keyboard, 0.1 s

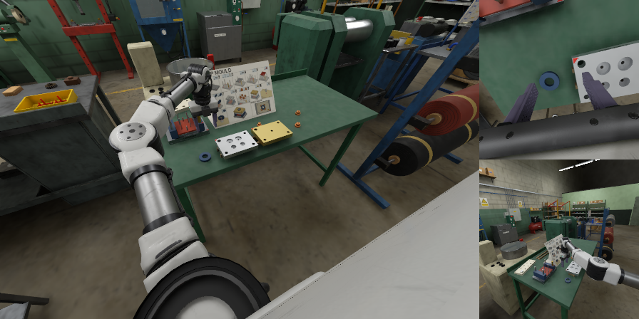R -150 462 639, -2 100 2, 91 1 42, 70. Base. Head -26 47. Camera 605, 0 73 68, 100 0 0

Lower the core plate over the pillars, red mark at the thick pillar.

> d6 f3 s2 i1 e2 j3
